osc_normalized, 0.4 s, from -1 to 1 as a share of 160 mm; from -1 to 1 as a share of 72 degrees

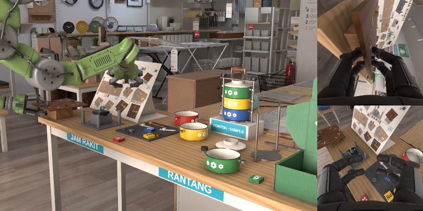R 597 -177 214, 64 51 -58, 63 -78 0, 28, tips 18 -22 130, 18 22 131, -18 22 130, -18 -22 130. L 565 284 63, 74 -65 -17, 13 -11 99, 0, tips 18 8 145, 18 -6 146, -18 -6 146, -18 8 146. Base. Camera -622 -1135 462, 82 53 -22, 55 -84 0

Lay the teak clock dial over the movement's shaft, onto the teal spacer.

[0.000, 0.000, 0.000, 0.000, 0.000, 0.000, 0.56, 0.000, 0.000, 0.000, 0.000, 0.000, 0.000, 0.000, 0.000, 0.000, 0.000, 0.000, 0.000, 0.003, -0.001, 0.111, -0.044, -0.070, 0.000, 1.00, 0.000, 0.000, 0.000, 0.000, 0.000, 0.000, 0.000, 0.000, 0.000, 0.000, 0.000, 0.000, 0.000, 0.000, 0.000]
